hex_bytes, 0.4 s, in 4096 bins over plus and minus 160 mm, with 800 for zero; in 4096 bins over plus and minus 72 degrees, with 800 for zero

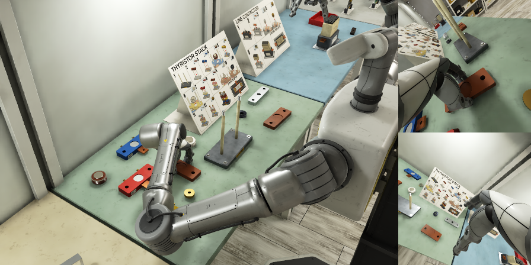R 390 528 1340, 0 100 0, -81 0 58, 104, tips 9 -10 133, 26 112 135, 7 113 135, -11 44 72. L -66 969 1035, 0 100 0, -61 0 -80, 47, tips 14 -20 134, 26 -83 135, 7 -83 135, -11 -44 65. Base. Camera 987, 0 62 79, 100 0 0

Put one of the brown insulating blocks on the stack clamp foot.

8008008008008008000008008008008008008008008008008008008007F77FB78E800800800AFB8008008008008008008008008008007F37DC800800800
